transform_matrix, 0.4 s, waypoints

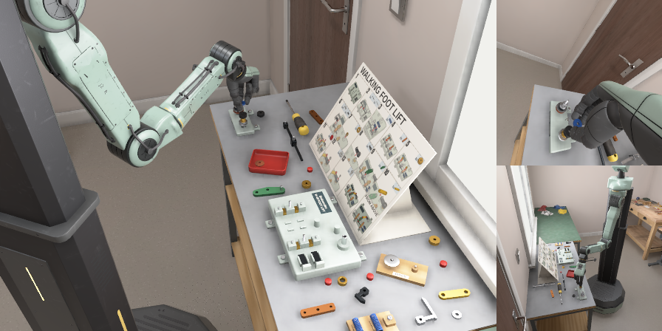R 627 -118 107, 3 0 -100, 100 1 3, 13, tips 20 39 148, 31 71 150, 8 72 149, -13 50 72. Base. Camera -578 -664 965, 70 31 -65, 37 -93 -5
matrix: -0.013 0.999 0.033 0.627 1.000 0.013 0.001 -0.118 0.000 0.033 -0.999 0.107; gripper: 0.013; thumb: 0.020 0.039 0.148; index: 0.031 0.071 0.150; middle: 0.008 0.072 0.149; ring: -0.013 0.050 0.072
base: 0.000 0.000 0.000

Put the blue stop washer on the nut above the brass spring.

matrix: -0.013 1.000 0.028 0.623 1.000 0.013 -0.001 -0.121 -0.001 0.028 -1.000 0.100; gripper: 0.000; thumb: 0.020 0.044 0.147; index: 0.030 0.068 0.149; middle: 0.008 0.071 0.149; ring: -0.013 0.051 0.071
